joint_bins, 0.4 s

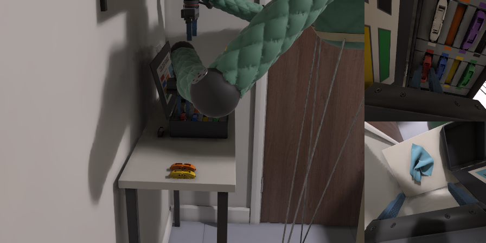R joints 15 47 -10 115 53 -114 27, 644 -450 255, 0 0 -100, 0 100 0, 110. L joints 42 32 -75 110 -132 91 -12, 585 25 67, 0 0 -100, -100 -10 0, 17. Torso joints 931. Base. Camera 274 1470 593, 20 -91 -35, -98 -21 -2

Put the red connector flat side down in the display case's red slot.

128 128 128 128 128 128 128 255 127 128 127 126 127 126 127 0 128 128 128 128
